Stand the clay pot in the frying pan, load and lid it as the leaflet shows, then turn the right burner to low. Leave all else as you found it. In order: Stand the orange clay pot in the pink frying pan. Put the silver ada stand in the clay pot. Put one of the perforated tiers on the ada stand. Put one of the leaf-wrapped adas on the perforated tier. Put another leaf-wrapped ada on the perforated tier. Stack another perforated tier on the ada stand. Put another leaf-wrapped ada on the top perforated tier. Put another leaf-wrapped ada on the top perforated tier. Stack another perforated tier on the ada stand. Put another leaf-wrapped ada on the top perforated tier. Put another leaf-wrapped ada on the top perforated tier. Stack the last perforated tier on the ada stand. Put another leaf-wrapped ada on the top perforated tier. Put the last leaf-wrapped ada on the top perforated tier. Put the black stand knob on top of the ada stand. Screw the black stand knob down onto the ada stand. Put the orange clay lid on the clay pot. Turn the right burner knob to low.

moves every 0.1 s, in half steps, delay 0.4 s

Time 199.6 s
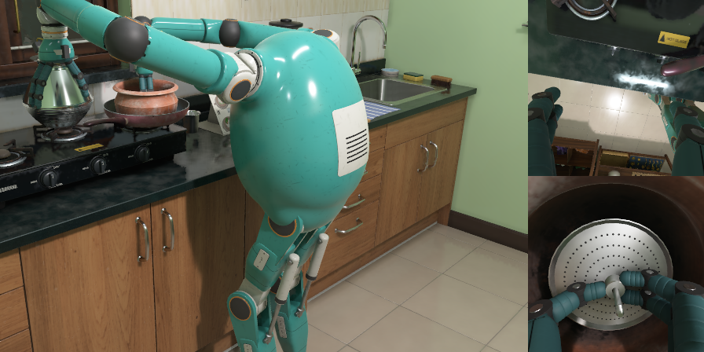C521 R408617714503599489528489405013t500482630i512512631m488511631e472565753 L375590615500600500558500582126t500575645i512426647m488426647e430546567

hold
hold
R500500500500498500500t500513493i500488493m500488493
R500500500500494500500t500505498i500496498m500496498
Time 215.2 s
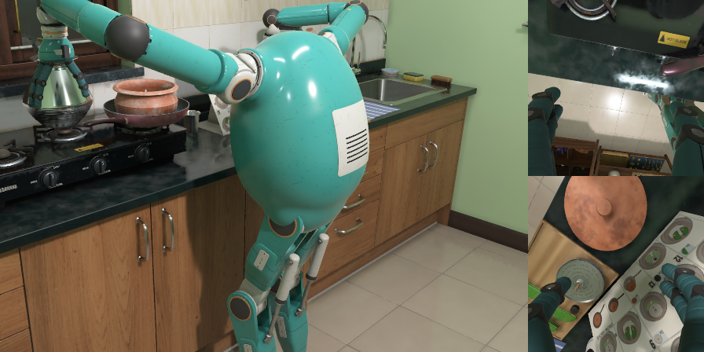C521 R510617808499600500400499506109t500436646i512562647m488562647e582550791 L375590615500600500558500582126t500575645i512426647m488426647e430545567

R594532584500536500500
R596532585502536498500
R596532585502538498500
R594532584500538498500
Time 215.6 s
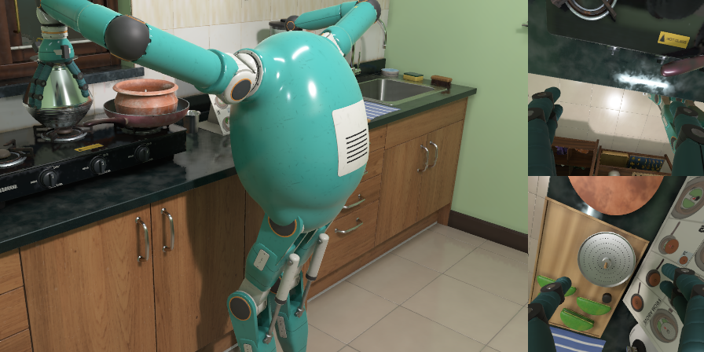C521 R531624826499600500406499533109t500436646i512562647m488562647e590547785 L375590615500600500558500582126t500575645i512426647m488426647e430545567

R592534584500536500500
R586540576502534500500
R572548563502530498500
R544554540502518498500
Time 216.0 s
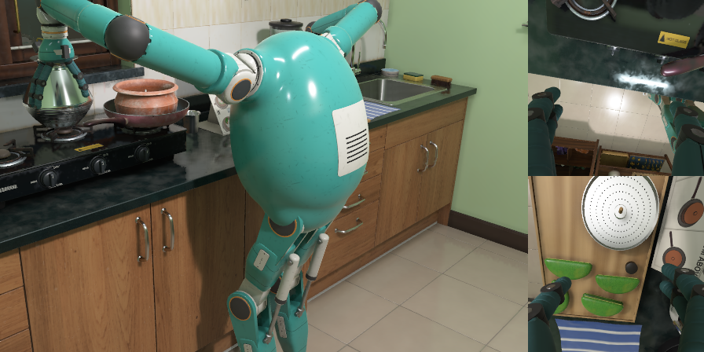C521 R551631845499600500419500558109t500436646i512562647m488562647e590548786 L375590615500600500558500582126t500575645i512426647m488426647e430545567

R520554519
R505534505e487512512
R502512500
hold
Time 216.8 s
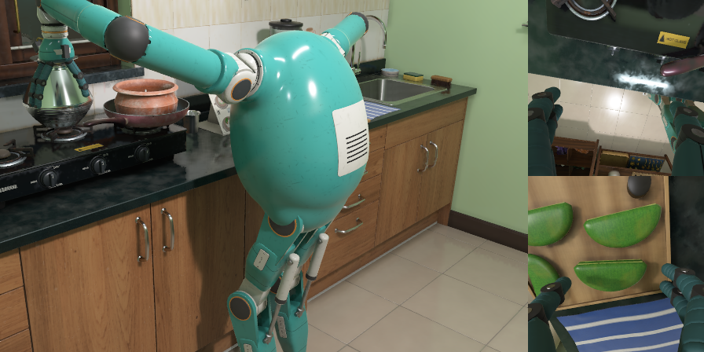C521 R573647863499600501438499578109t500436646i512562647m488562647e581560794 L375590615500600500558500582126t500575645i512426647m488426647e430545567

R503534497
R500520498
hold
R500500500
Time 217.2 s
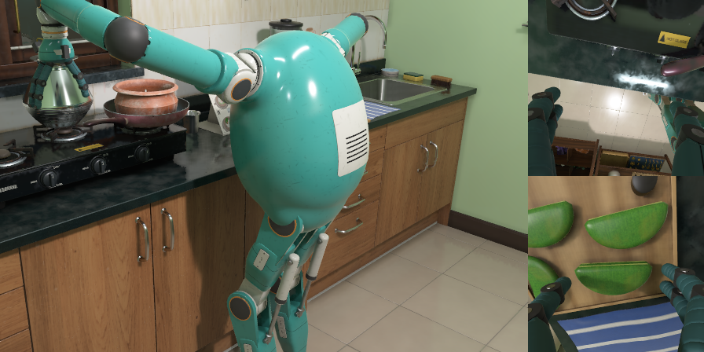C521 R574651862500600500439500579109t500436646i512562647m488562647e581562795 L375590615500600500558500582126t500575645i512426647m488426647e430545567

hold
Rt500506500i500496500m500496500
R502500502t500512500i500489500m500489500
R501498504t500505500i500498500m500498500
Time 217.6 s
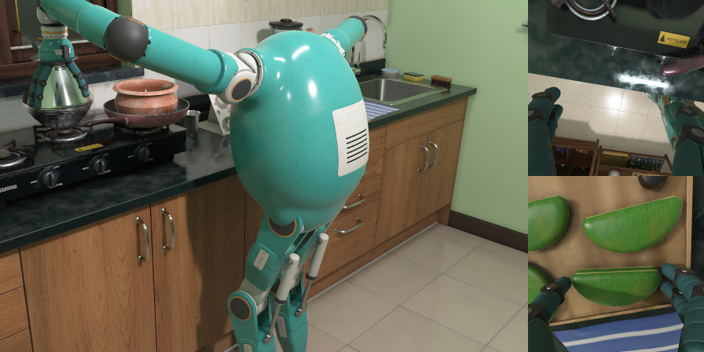C521 R574655862500600500438500579109t500436646i512562647m488562647e581564795 L375590615500600500558500582126t500575645i512426647m488426647e430545567

Rt500506501i500497501m500497501
Rt500508501i500496501m500496501
Ri500494501m500494501
Rt500509501i500492501m500492501
Ri500492501m500491501
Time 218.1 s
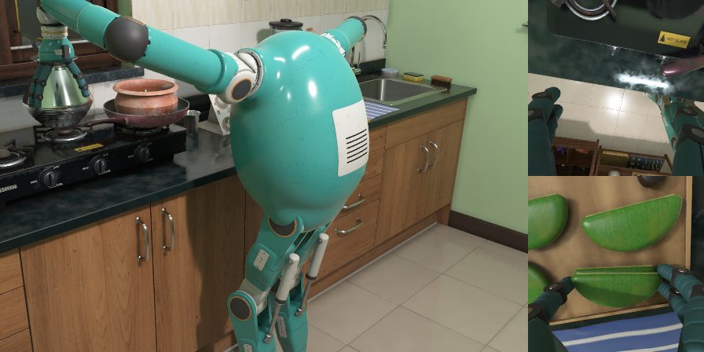C521 R574655862500600500439500579099t500442645i512558647m488558647e580564795 L375590615500600500558500582126t500575645i512426647m488426647e430545567

hold
R500494500t500509500
R500484498t500510500
R500462498
R497438497500502500500
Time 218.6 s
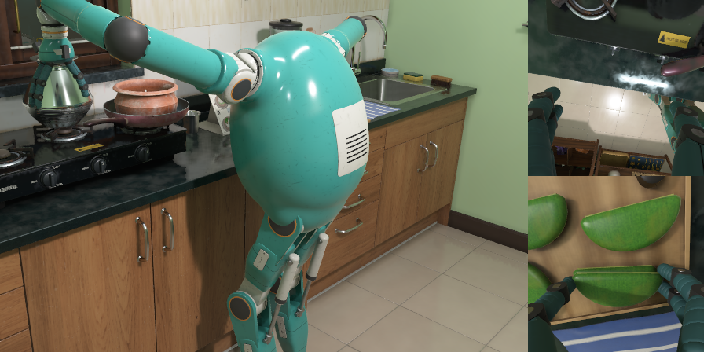C521 R574655862500600500438500579097t500444646i512557647m488557647e580564795 L375590615500600500558500582126t500575645i512426647m488426647e430545567

R480426481500504500500
R454428459500508500500
R431442440500512498500
R414456426498514500500
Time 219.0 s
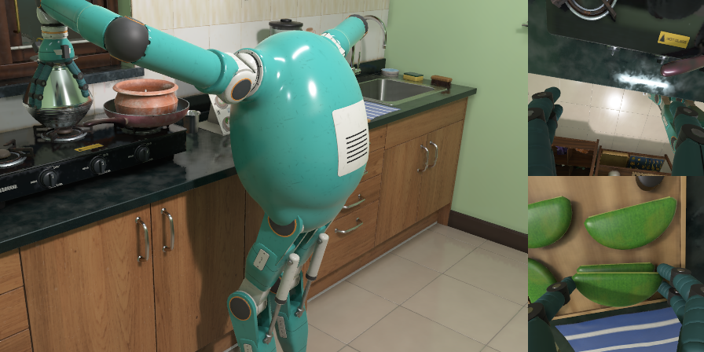C521 R574651862500600500439500579096t500444646i512557647m488557647e582562795 L375590615500600500558500582126t500575645i512426647m488426647e430545567

R407464418498514500500i500493500m500491500
R406468416498516500500
R406468416500516500500
R406468416500516500500
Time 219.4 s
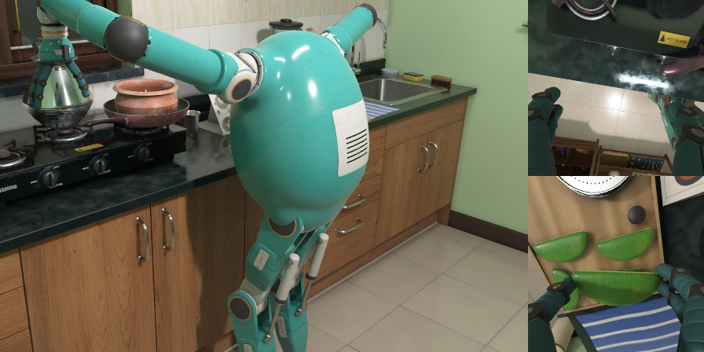C521 R565636854500600501443500582095t500445646i512556647m488557647e588551788 L375590615500600500558500582126t500575645i512426647m488426647e430545567

R406466416498516502500
R406468416498516502500
R406468416498516500500
R405468418498516500500
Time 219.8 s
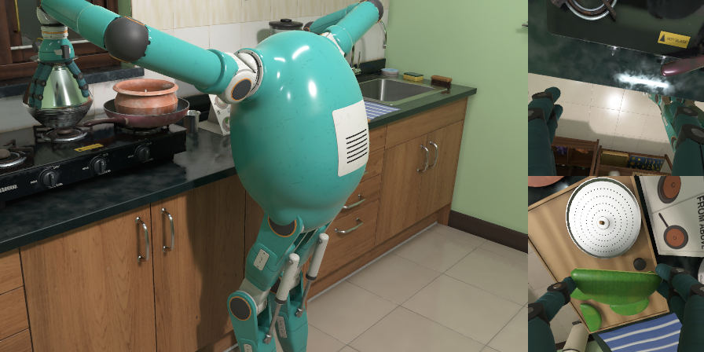C521 R545629836501600501453500588094t500444646i512555647m488556647e592546784 L375590615500600500558500582126t500575645i512426647m488426647e430546567

R405468418498516502500
R407468418500516502500
R408466416500516500500e433516536
R408466416500516500500
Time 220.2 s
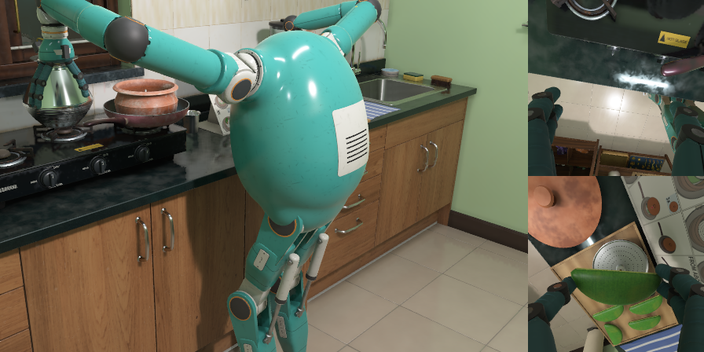C521 R524622818501600501463500593094t500444646i512555647m488556647e589547786 L375590615500600500558500582126t500575645i512426647m488426647e430545567

R406466416500516500500
R408470414498516500500
R408468414498516500500
R408466414500516500500
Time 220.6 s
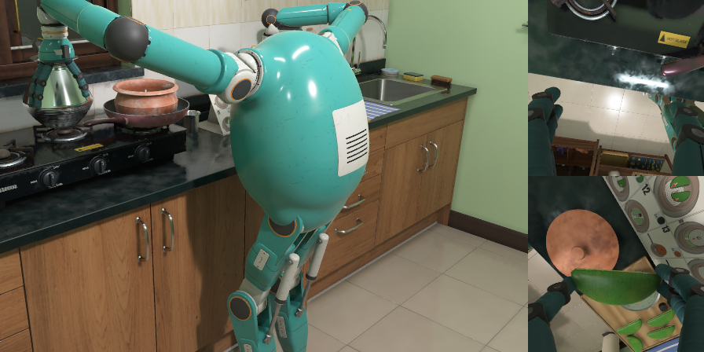C521 R504615800500600500475500597094t500444646i512555647m488556647e578551794 L375590615500600500558500582126t500575645i512426647m488426647e430545567

R408466414500516500500
R409468412500516502500e376488487
R409468412500516502500
R411468413500516500500
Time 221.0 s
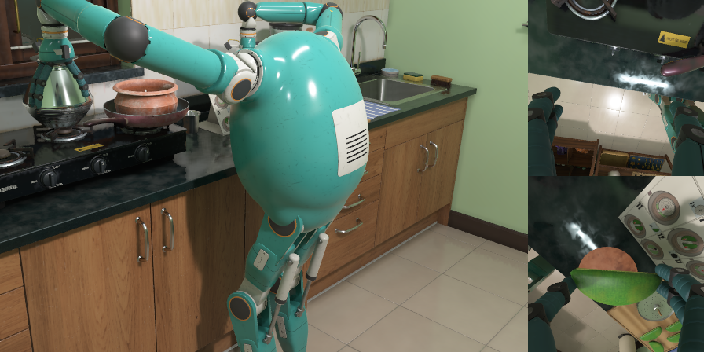C521 R484608781501600500486500599094t500444646i512555647m488556647e555554800 L375590615500600499558500582126t500575645i512426647m488426647e430545567

R411470413500516500500
R409472412500516502500
R409478412498516500500
R407486410499514496500
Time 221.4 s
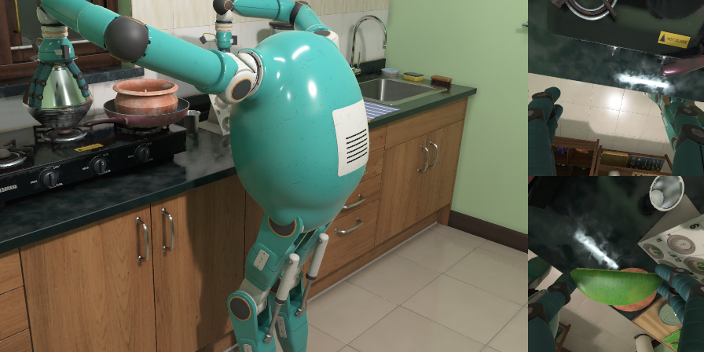C521 R464600763500600500498500600094t500444646i512555647m488556647e528552798 L375590615500600499558500582126t500575645i512426647m488426647e430545567

R405494410499514494500e397486408
R407500410499516494500
R411502413497516493500
R416502418497514493500
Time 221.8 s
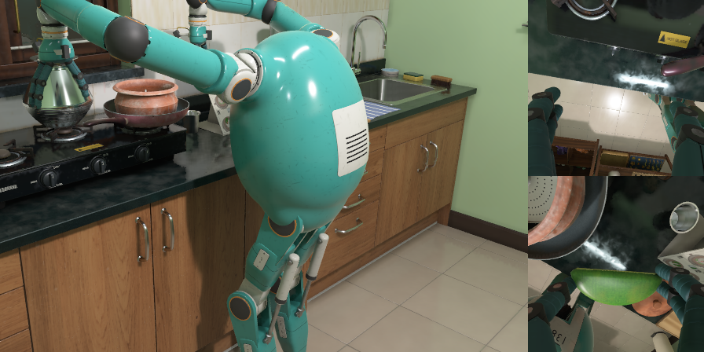C521 R444595744501600500510500599094t500444646i512555647m488556647e503549786 L375590615500600499558500582126t500575645i512426647m488426647e430545567

R431502434499512496500
R449500452500508498500
R471500475500504500500
hold
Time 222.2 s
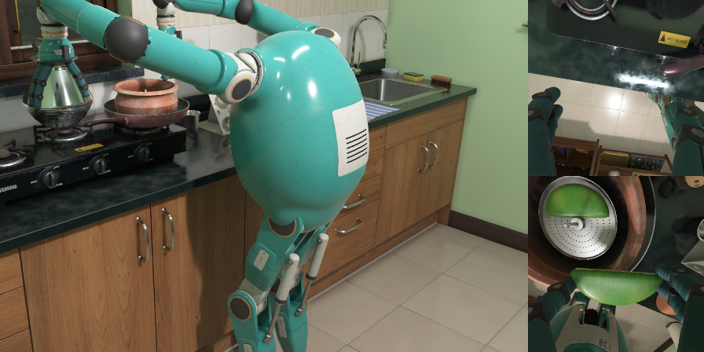C521 R424594724508600498522500598094t500444646i512555647m488556647e482548764 L375590615500600499558500582126t500575645i512426647m488426647e430545567

hold
hold
R500522498500494500500
R501546496500488500500
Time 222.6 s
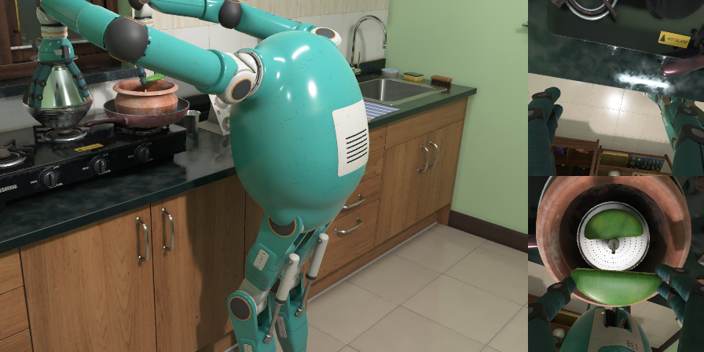C521 R413594713511599497528500596094t500444646i512555647m488556647e473549746 L375590615500600500558500582126t500575645i512426647m488426647e430545567

R501558496500484500500
R501554496500484500500
R501548496500490500500e499518506
R503540497
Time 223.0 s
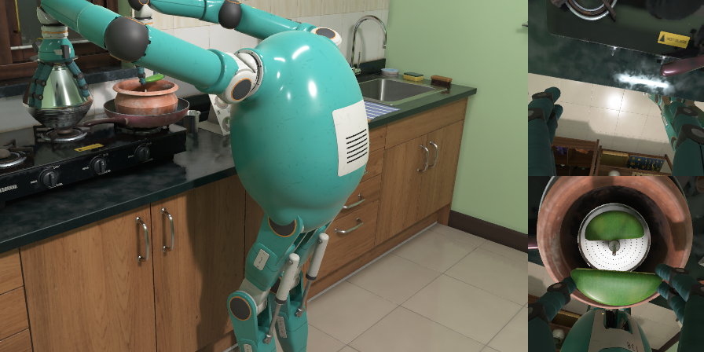C521 R412596713510599497527500596094t500444646i512555647m488556647e472550747 L375590615500600500558500582126t500575645i512426647m488426647e430545567

R502532498
R502528500
R502518500
hold
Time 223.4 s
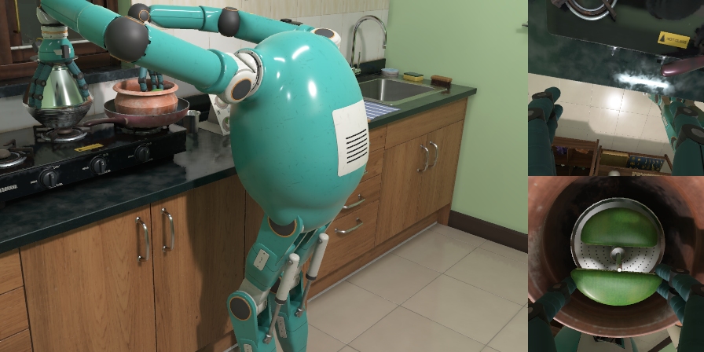C521 R413608712511599498517500599094t500444646i512555647m488556647e472556748 L375590615500600500558500582126t500575645i512426647m488426647e430545567

hold
hold
R500500500500496500500t500505500i500498500m500496500
R500500500500494500500t500501500i500500501m500500501
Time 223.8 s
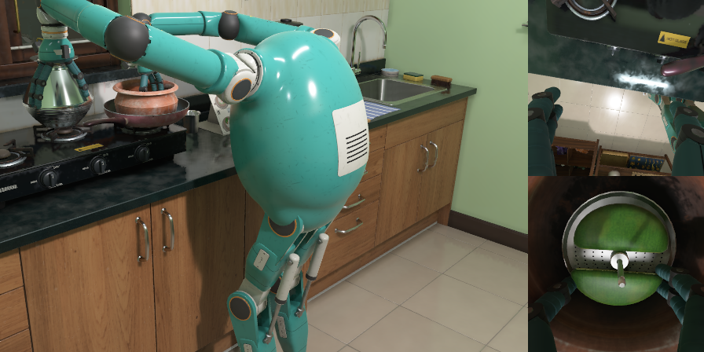C521 R413614712511599498517500599094t500444646i512555647m488556647e472558750 L375590615500600500558500582126t500575645i512426647m488426647e430545567

R500498500500494500500t500498500i500501500m500502500
R498494500500494500500t500497500i500503500m500503500
R489476502500500500500t500496500i500503500m500503500
R480454506500508502500i500504500m500503500
R478434507500508508500t500497500
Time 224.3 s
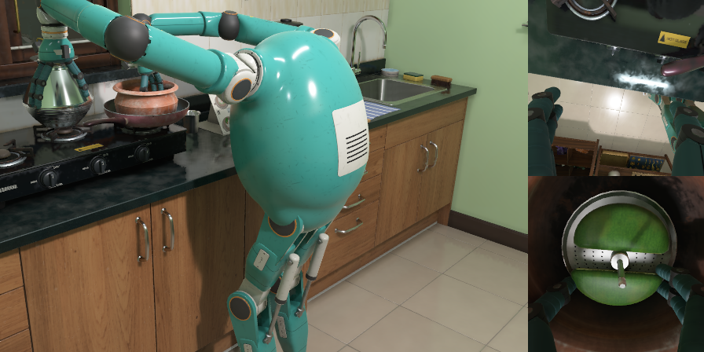C521 R413614712511599499514500599095t500444645i512556647m488557647e471558750 L375590615500600500558500582126t500575645i512426647m488426647e430545567

R482426508501504515500
R488434508503500515500
R490452506502500511500t500499500
R493474503
